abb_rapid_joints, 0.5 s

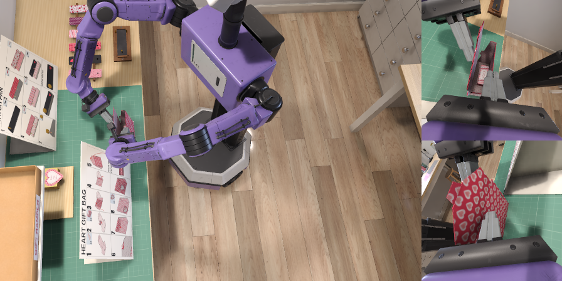R joints 114 23 11 88 52 -65 85, 491 -149 127, -14 78 -61, 92 -12 -37, 0. L joints 103 -3 35 65 31 -71 95, 471 -77 145, -46 -56 -69, -86 49 17, 0. Torso joints 826. Base. Camera 674 524 1638, -29 -23 -93, -78 62 9
T_ROB_R: MoveAbsJ [114.2,23.3,11.3,87.8,51.8,-64.6,84.9], vmax, fine, tool0;
T_ROB_R: g_MoveTo 0.0;
T_ROB_L: MoveAbsJ [103.4,-2.8,34.9,65.4,30.5,-71.5,95.1], vmax, fine, tool0;
T_ROB_L: g_MoveTo 0.2;
Set_torso [826.3];
Set_base [0.0,0.0,0.0];

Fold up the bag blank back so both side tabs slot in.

T_ROB_R: MoveAbsJ [117.7,21.3,12.3,94.1,51.2,-53.5,77.3], vmax, fine, tool0;
T_ROB_L: MoveAbsJ [103.1,-2.8,35.0,65.2,30.6,-71.6,95.0], vmax, fine, tool0;
T_ROB_L: g_MoveTo 0.0;
